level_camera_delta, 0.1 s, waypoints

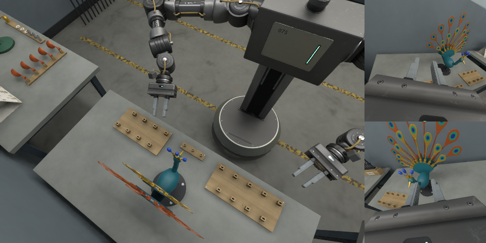R -118 724 388, -13 35 -93, -98 12 19, 30. L 357 684 120, -83 20 -53, -54 0 84, 30. Base. Camera 1031, -3 90 44, 100 4 0

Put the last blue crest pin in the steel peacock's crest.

R483498521501489512500 L500500500500500500500 B500500500
